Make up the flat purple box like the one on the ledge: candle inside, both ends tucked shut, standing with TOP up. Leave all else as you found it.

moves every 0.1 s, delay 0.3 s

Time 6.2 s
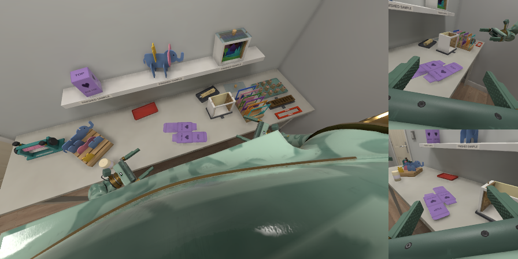C563 R561657337410507542540480589110e608586286 L442656292573507569568503427110e430610203

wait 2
L502501502500501502500
L505503505501502505500
L507506509502503508500e497501507
L510508513503505512500e494500509
L512510515504507516500e494500511
L513512518506508520500e494501513
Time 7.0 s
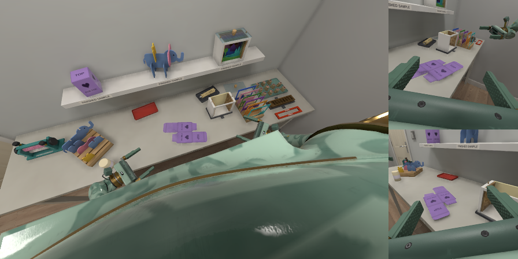C563 R561657337410507542540480589110e607586286 L443657294574510567567508426110e430611204

L514514520508509524500e493501515
L513514523510511528500e492500518
L511514526513513531500e492499520
L508513529516514534500e491498522
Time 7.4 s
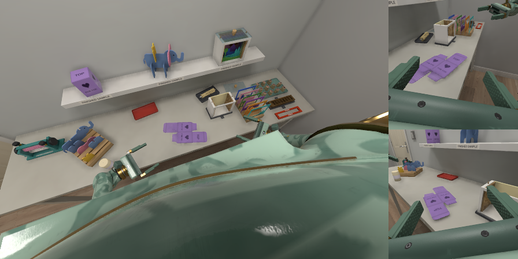C563 R561657337410507542540480589110e608586286 L448662301576524560553530421110e427611210

L505511532520516538500e489497523
L502506536524518541500e488496524
L500500540528520544500e488495525
L498493543532523546500e488493526
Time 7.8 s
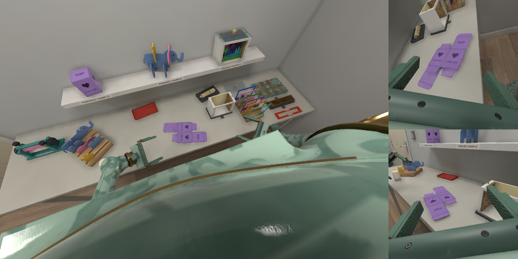C563 R561657337410507542540480589110e607587286 L453668313569548554514564424110e423610220

L499484545535525547500e488492526
L502474547538527548500e488491526
L507464546541530549500e488489527
L514457542543532549500e488487526
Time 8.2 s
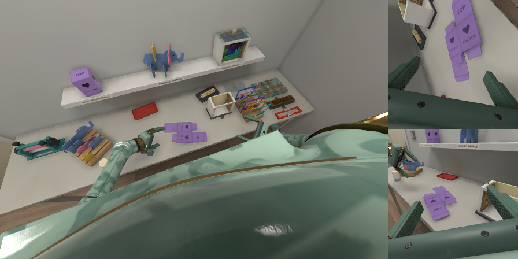C563 R561657337410507542540480589110e607587286 L453667331548564560444575465110e418607231

L520452536545533549500e488486526
L526449529545534548500e488484525
L532450520545534548500e488483525
L535455510545534547500
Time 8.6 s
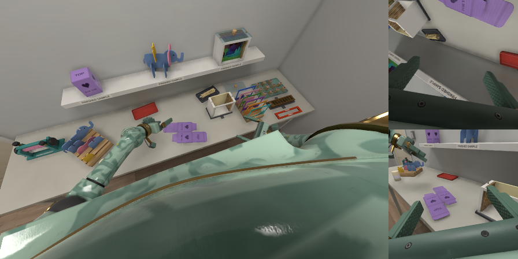C563 R561657337410507542540480589110e607586286 L457651350537550578407514534110e412602243

L537462501545535546500
L536469493544535545500
L533479485542535544500
L528490479540535542500
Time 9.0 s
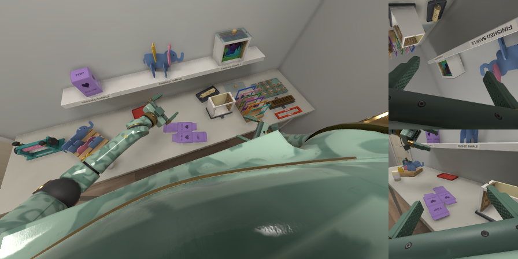C563 R561657337410507542540480589110e608586286 L471630357552526582457426551110e407594253

L522499475538535539500e492479517
L515508473535534536500e494481515
L507515472532534535500e493480514
L498519474528533533500e493480513
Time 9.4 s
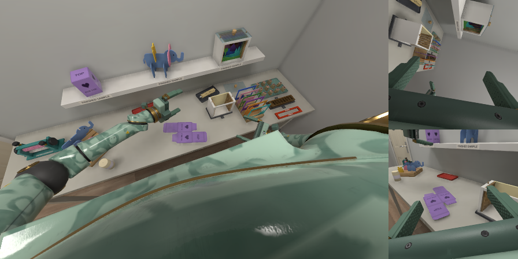C563 R561657337410507542540480589110e608586286 L485623350576523561532405496110e403584262

L490522477525531530500e494480512
L484522480522528527500e495481510
L480521483518526524500e496483509
L478519486515524522500e496485508
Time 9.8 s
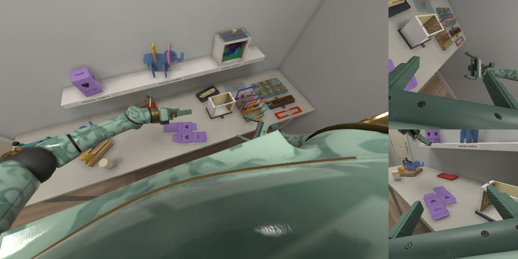C563 R561657337410507542540480589110e608586286 L487630338583543534554446436110e400576268

L478517489512521519500e497487507
L479514491510517516500e497488505
L482511494507513513500e498490504
L486507496505510510500
